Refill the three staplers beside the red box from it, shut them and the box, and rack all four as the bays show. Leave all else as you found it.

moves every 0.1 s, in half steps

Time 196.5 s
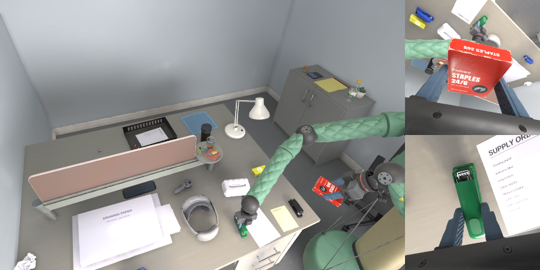C542 R579819420500600500596500529027e663721506 L632687388459585534436500423070e713672263

R519410511500520500500e491460523
R535400516500536500500e492450540
R547394524500550500500e495450551
R554392526499560497500e500456554
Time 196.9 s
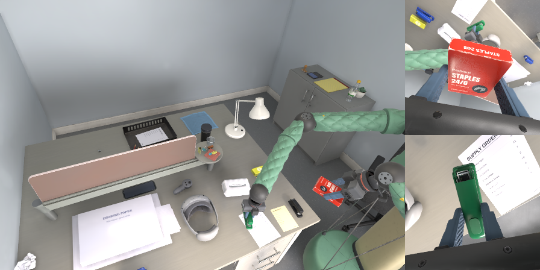C542 R586797424499600500600501499027e662709519 L632687388459585534436500423070e713672263

R560388529499566497500e504454559
R558392528499566497500e506454553
R558390528498566499500e507450551
R559392526500564500500
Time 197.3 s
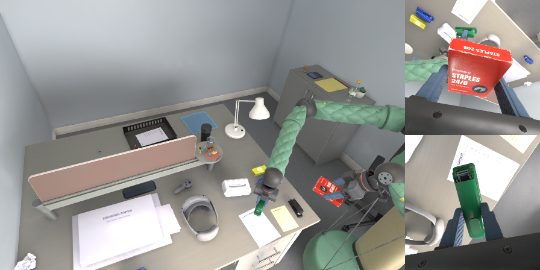C542 R598775430499600500588501452027e664697535 L632687388459585534436500423070e713672263

R561388527501566498500
R561390527499566497500e511456540
R560390529498566499500e513450541
R557390530498564499500e513452533
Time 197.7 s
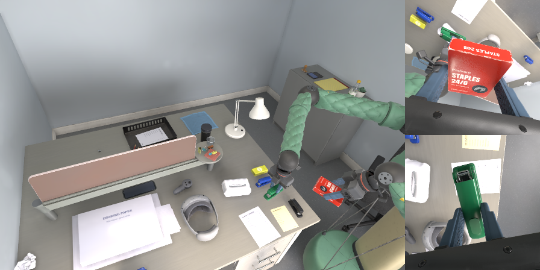C542 R611751435499600500555500417027e668684548 L632687388459585534436500423070e713672263

R558392528499564497500e513454529
R558386528501566498500e517450534
R560390529500566500500e517448529
R559392526498566499500e518450528
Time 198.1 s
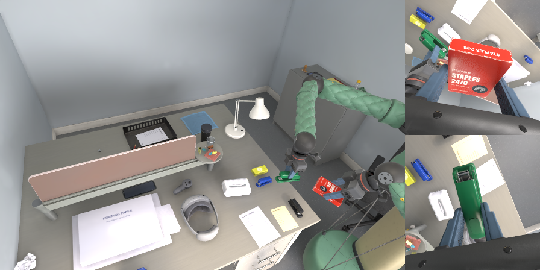C542 R621731441499600500515500401027e672672557 L632687388459585534436500423070e713672263

R558390528498566499500e519450526
R557390530501564498500e520446521
R558390528501564498500e523442521
R558392528498566499500e526444523
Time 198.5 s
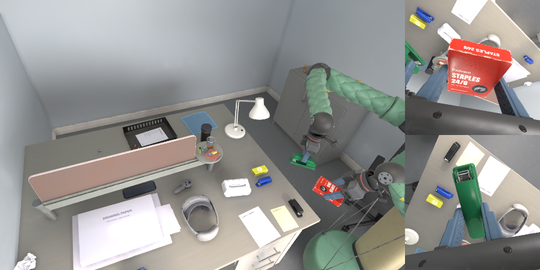C542 R635705447499600501462500408027e679658565 L632687388459585534436500423070e713672263

R556394527498562499500e527446521
R553398525500558500500e526444516
R541424518500544500500
R525454513499528497500
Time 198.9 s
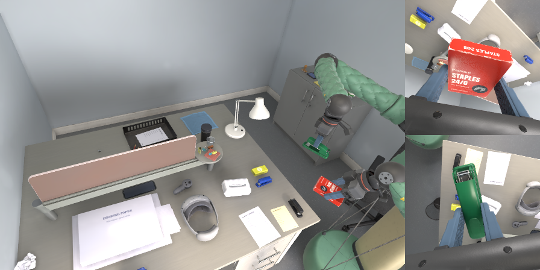C542 R644687451499600500431500428027e685646570 L633687388459585534436500423070e713672263

R514476508499514497500
R504490505500504500500
hold
R503496502
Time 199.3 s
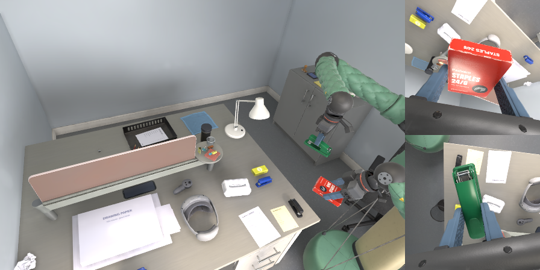C542 R645686452500600501428500431027e686645571 L632687388459585534436500423070e713672263

hold
hold
R505496503
L503496502
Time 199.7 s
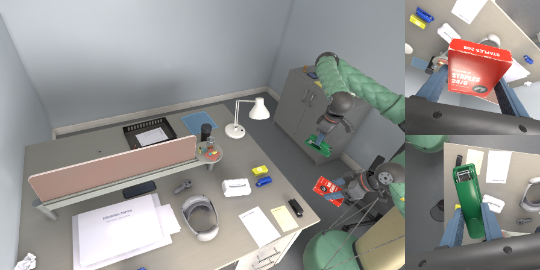C542 R645686452500600501428500431027e686645571 L632687388459585534436500423070e713672263

L503496502
hold
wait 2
B501499499
B503498497
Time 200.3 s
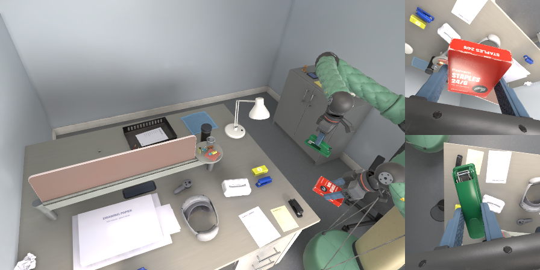C542 R645686452500600501428500431027e686645571 L632687388459585534436500423070e713672263

B506496493
B509493489
R501498505 B512490486
B515488483
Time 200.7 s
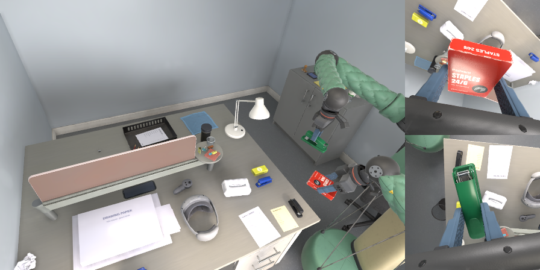C542 R642686460500600501426500433027e687645578 L627687396460585535434500425070e704672269

B518485478
B521483475
B523482473
B525480470
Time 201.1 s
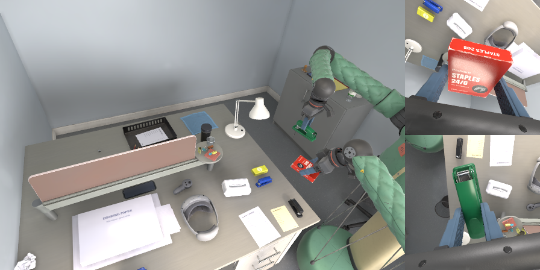C542 R636686480500600501421500439027e689645594 L617687417462585538429500430070e684672285

B527478468
B529477467
B530476464
B531475462
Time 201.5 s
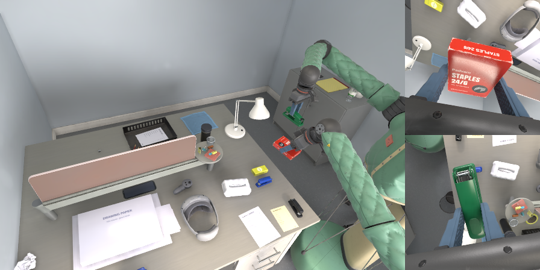C542 R630686507500600501415500447027e695645616 L604687447467585541422500437070e658672309

B531474462
B532474462
B532474463
B532474462
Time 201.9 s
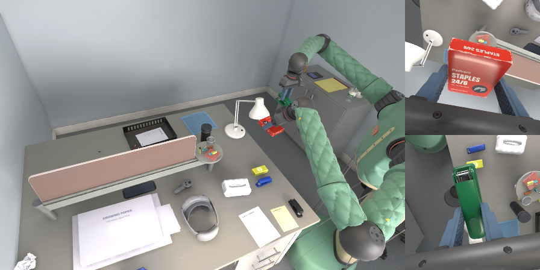C542 R627685540500600501410500457027e703645640 L594687483472585545415500447070e631672339

B530475464
B530476464
B529477466
B527478467
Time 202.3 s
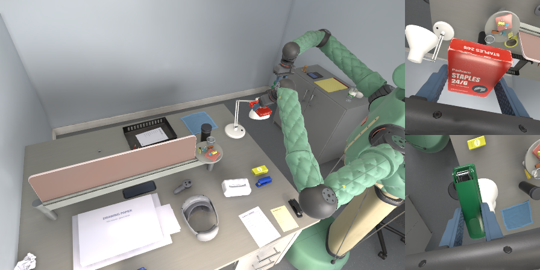C542 R627686570500600501406500467027e713645661 L588687518476585548410500456070e610672370

B526479469
B523482473
B521483475
B519485477
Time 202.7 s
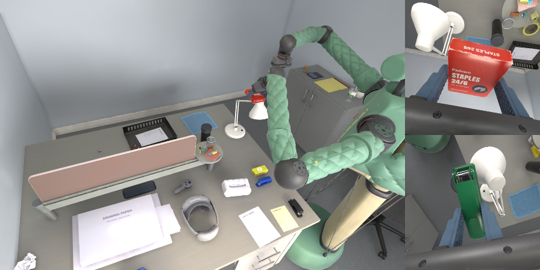C542 R629686595500600501403500475027e723645677 L587687545481585549407500464070e595672396

B516487480
B513490485
B510492488
B507494492
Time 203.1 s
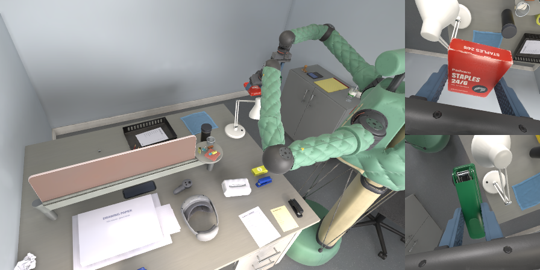C542 R632686607500600501402500480027e730645686 L587687560483585550405500468070e588672412

B504497496
B502498499
B502495501
B505490503
